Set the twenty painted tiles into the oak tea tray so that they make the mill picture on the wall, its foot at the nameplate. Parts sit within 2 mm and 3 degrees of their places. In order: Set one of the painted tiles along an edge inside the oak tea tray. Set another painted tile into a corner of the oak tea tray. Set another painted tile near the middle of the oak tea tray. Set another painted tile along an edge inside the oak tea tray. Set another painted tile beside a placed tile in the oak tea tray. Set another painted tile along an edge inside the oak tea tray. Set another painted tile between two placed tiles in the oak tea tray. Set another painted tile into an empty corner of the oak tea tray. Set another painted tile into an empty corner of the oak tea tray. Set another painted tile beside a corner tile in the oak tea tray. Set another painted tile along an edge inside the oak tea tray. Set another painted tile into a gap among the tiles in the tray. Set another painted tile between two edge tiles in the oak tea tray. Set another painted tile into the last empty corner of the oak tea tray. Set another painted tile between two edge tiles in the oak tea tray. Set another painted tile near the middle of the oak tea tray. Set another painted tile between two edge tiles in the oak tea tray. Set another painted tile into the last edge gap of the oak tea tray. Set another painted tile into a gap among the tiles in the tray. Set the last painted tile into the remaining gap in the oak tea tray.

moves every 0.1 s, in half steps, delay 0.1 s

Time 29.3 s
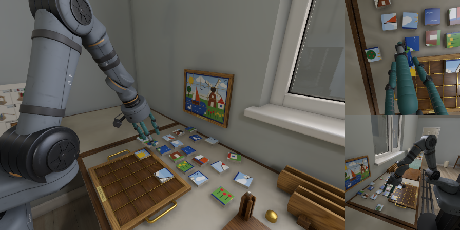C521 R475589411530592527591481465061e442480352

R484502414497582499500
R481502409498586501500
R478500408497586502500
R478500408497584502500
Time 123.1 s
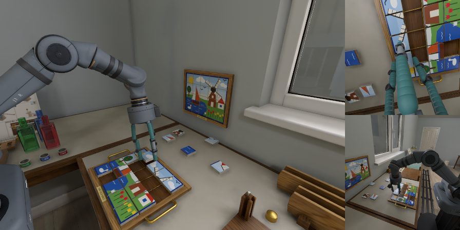C521 R476594387516596478460486409061e421501369

R501518497500502500500
R499520498
R500514500
R498508501
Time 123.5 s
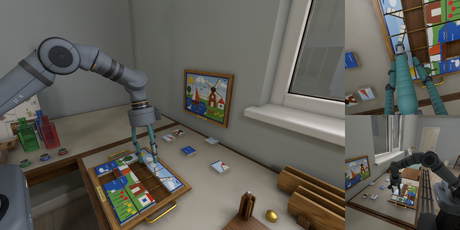C521 R476597386516596478460486410061e422502369

R498504504500500500510
R498502504500500500509
hold
hold
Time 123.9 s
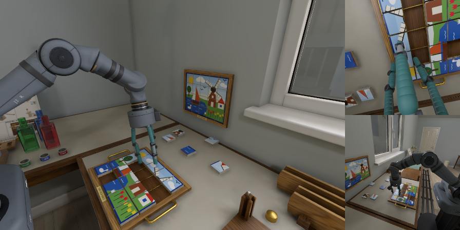C521 R476598387516596478459486410069e422503370

hold
hold
R500484500
R504470502500496500500
R519468509499488498500
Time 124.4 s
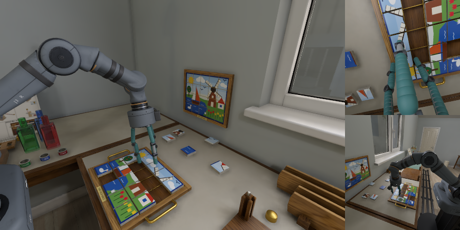C521 R476597387516596478460486410070e422502370

R539476519495476496500
R567480535494458494500
R589486548492444491500
R609490559492430486500
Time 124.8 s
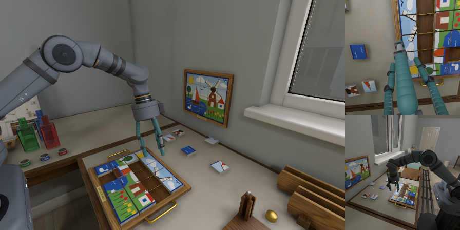C521 R484591391522595479477485404070e424501372

R619496567494422485500e540528516
R621496568497420483500
R622498569500418481500
R621500570504418479500
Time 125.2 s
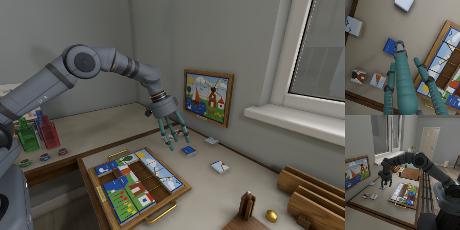C521 R508589404540591491528478407070e434506376

R615504569505418481500
R607508562509424483500
R594514553510434485500
R572514539509452488500e568534485
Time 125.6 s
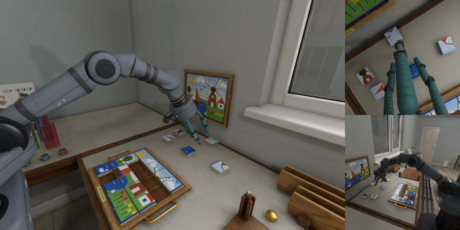C521 R533591419547586519573474437070e450510375

R548514525507466491500
R523514515507482496500
R509514507
R501508502502498499500
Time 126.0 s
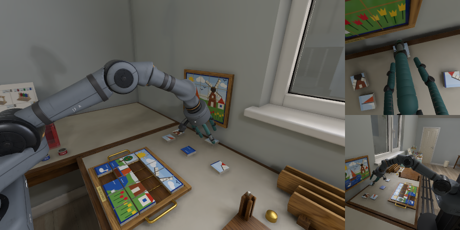C521 R544594425545582534586471457070e461516372

R498504501
hold
hold
R504508502
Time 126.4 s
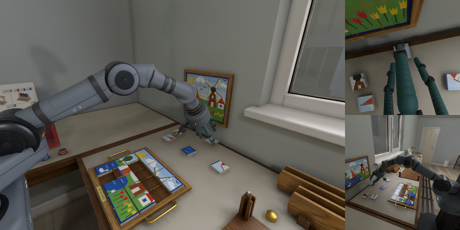C521 R544595425545582535586471458070e461517372

R507516508500502500500
R511520510
R514514512
R513510511
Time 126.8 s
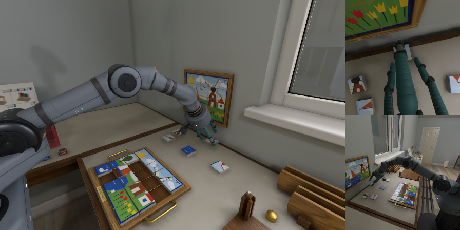C521 R545598426545582535586471457070e462519373

R512504509500500500487
R506502506
R504498502
hold
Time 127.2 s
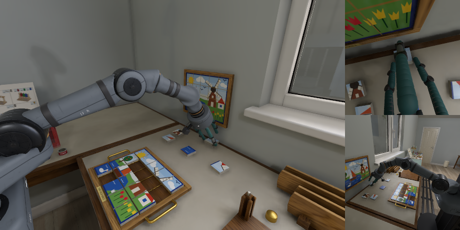C521 R548599428545582535586471457067e465522374

hold
hold
Re502492499
Re511476498
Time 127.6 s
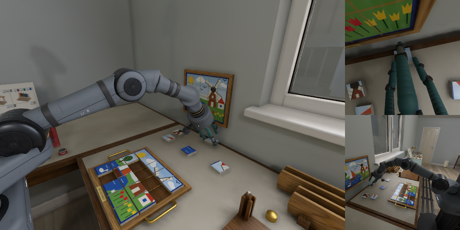C521 R548599428545582535586471457061e465522374

Re514468496
Re516470495
R500500500e520472495
Re519474493
